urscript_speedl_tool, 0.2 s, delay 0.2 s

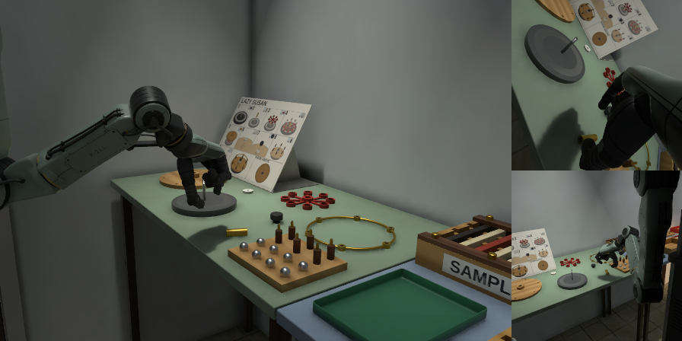R -103 291 945, 26 96 0, 42 -12 90, 36, tips 20 18 139, 20 93 138, 8 52 89, -13 49 80. Base. Camera 380, 0 23 97, 100 -1 0

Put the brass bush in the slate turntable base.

speedl(in_tool([-0.041, 0.010, 0.042, -0.18, -0.51, -0.43]), a=5)
rq_move(203)
set_thumb([0.003, 0.021, -0.002])
set_index([0.000, 0.013, -0.003])
set_middle([0.000, 0.000, 0.000])
set_ring([0.000, 0.000, 0.000])
set_base([0.000, 0.000, 0.00])
